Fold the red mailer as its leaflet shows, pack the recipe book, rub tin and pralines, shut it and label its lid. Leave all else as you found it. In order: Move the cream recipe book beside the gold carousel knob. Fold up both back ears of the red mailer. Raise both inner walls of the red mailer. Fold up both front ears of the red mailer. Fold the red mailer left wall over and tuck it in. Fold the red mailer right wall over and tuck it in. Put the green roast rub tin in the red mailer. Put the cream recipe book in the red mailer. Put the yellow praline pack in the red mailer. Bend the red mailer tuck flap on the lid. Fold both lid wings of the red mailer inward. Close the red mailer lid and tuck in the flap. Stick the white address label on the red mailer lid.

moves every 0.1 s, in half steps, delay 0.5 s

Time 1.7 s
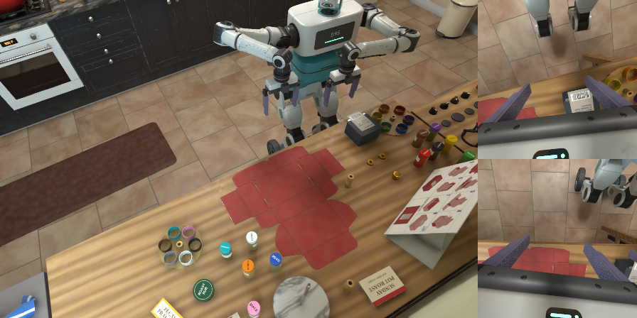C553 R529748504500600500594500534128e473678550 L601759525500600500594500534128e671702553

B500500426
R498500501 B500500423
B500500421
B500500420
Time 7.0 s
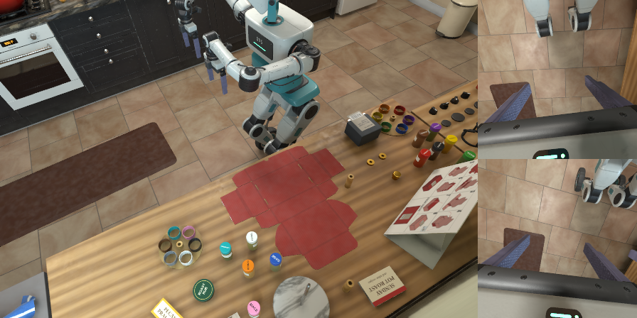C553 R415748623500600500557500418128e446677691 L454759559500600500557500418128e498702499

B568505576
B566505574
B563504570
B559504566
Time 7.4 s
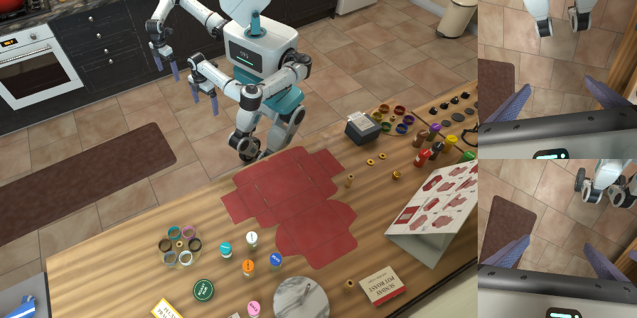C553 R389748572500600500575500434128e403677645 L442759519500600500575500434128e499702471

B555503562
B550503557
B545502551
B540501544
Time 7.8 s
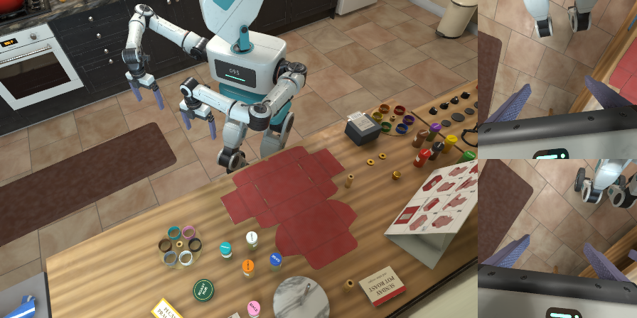C553 R376748517500600500589500454128e373677591 L440759478500600500589500453128e507702445

R500500502 B534501538
B527501531
L500498502 B521501523
R499498504 B514500515
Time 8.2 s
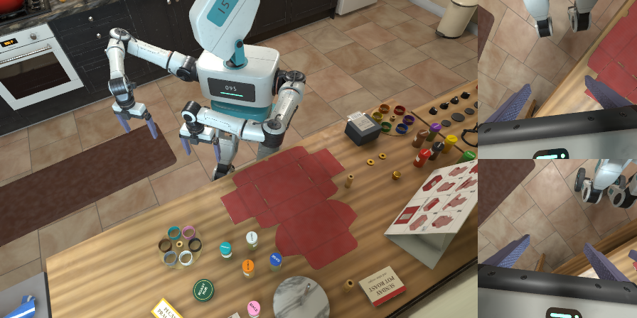C553 R376748470500600500596500472128e358677543 L446759445500600500596500471128e518702426

B507500507
hold
hold
hold
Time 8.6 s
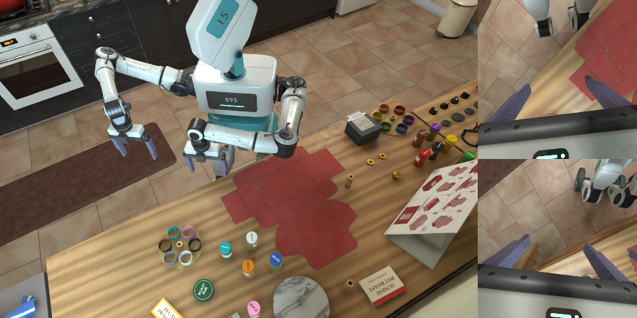C553 R380748442500600500599500483128e354677512 L453760425500600500599500483128e527702415

hold
hold
R500506500 L500506500
R500520500e500518500 L500520500e500520500
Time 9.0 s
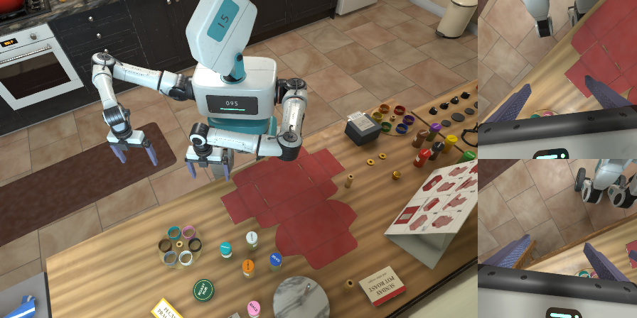C553 R381748436500600500599500486128e353678505 L455759421500600500599500486128e529702412

R500536500e500536500 L500536500e500536500
R500544500e500544500 L500544500e500544500
R500542500e500542500 L500542500e500542500
R500534500e502538500 L500534500e500536500
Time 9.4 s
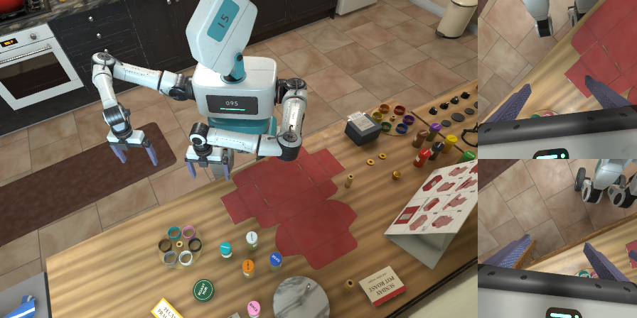C553 R381748436500600500599500486128e353678505 L455759421500600500599500486128e529702412

R500518500e502522500 L500518498e500520500
hold
R500498500
hold
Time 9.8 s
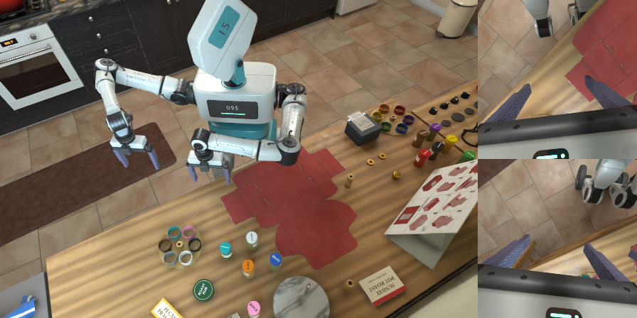C553 R381756436500600500599500486128e353684505 L455768421500600500599500486128e529709412

hold
L554494481498498500500
L611488462494496499500
L631486455488492499500
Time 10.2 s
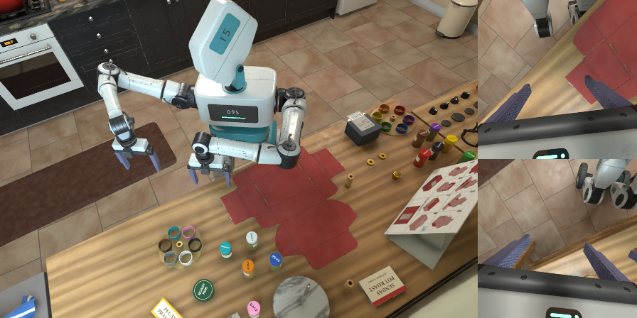C553 R381759436500600500599500486128e353690505 L455771421500600500599500486128e529714412

L631486457482488497500
L631484457481488495500
L631484455481488495460e618482532
L631484455479486495500e621482543
L631486455479486495500e615494552
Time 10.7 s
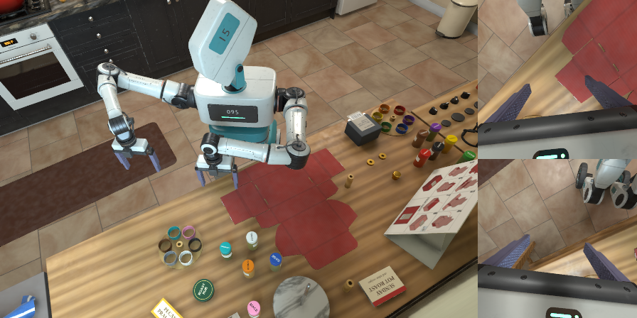C553 R381759436500600500599500486128e353690505 L466770417500600498599499488128e540713411

L629486455481488495500e608504561
L630488453481488495500e600510569
L627488448481486495500e592510575
L624490443481486495500
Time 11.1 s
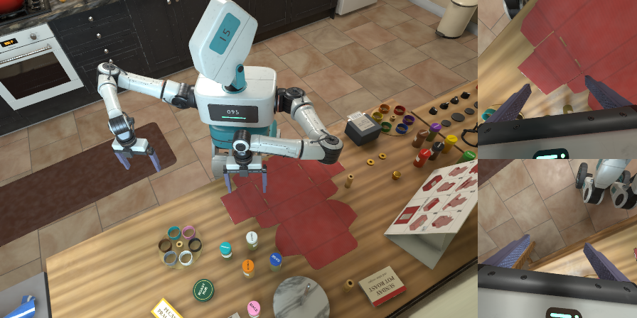C553 R381759436500600500599500486128e353690505 L495766407502599484600497497128e568711415

L619494438479488495500
L618498433479488495500
L614500426478486496500
L609502421480486497500
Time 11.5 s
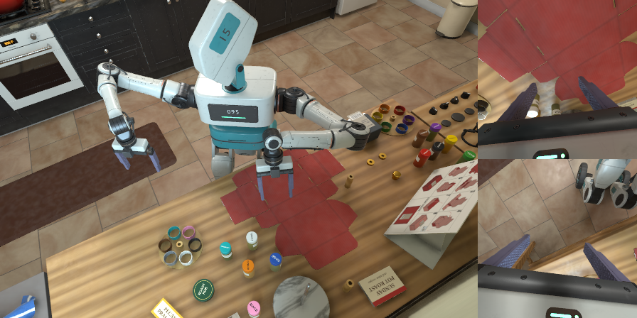C553 R381759436500600500599500486128e353689505 L524763397507595469600495507088e592711429

L606506416480488497500
L603508413478488496500
L596510407478486496500
L589514401478486496500
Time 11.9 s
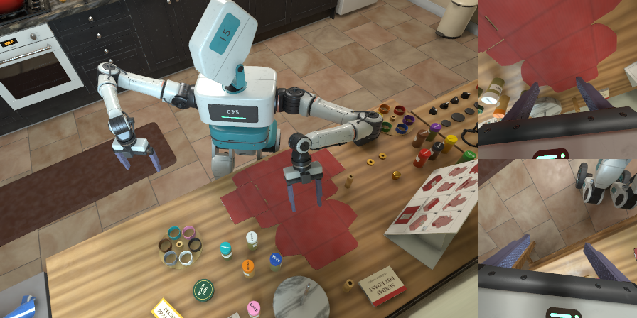C553 R381759436500600500599500486128e353690505 L550762383513589456598494517088e608715446

L585518396478488496500
L581518395478488496500e488506474
L570518402480490497500e484504467
L562516413484492498500e480506464
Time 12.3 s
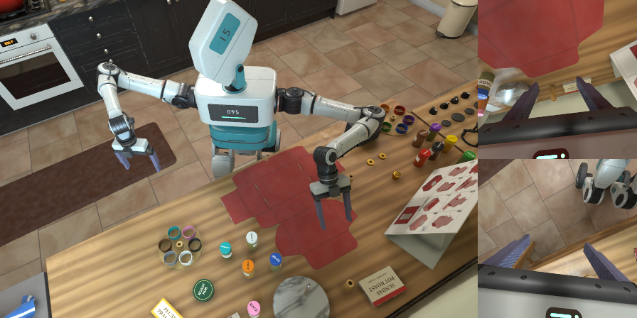C553 R381759436500600500599500486128e353690505 L574763365519581445596496528088e613719455

R500500500 L502498499500500500500
hold
hold
hold
